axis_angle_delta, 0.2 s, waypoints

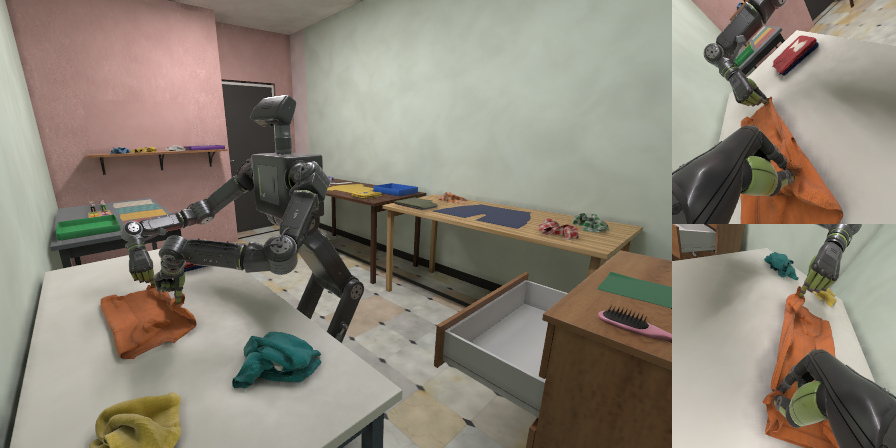R 523 -195 820, -11 0 -99, 9 100 -1, 0, tips 16 40 123, 17 54 124, 6 45 63, -10 43 56, -22 41 51. L 493 95 868, 3 0 -100, -5 100 0, 0, tips 15 -40 125, 16 -55 126, 6 -45 62, -10 -42 56, -22 -41 51. Base. Camera 664 1154 1370, -59 -76 -27, -79 61 -2

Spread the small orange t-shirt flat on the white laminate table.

right position: 0.4 0.0 -0.1; rotation: -0.22 0.98 0.01 0.6; gripper: 0.0; thumb: 0.4 3.3 -1.7; index: 0.6 -3.1 -1.9; middle: 0.0 0.0 0.0; ring: 0.0 0.0 0.0; little: 0.1 -0.1 0.1
left position: 2.0 0.1 -0.4; rotation: 0.10 -0.98 -0.16 2.0; gripper: 0.0; thumb: 0.6 -4.1 -2.3; index: 1.0 4.2 -2.6; middle: 0.0 0.0 0.1; ring: 0.0 0.0 0.0; little: 0.1 0.1 0.1
base: -0.1 0.0 0.0
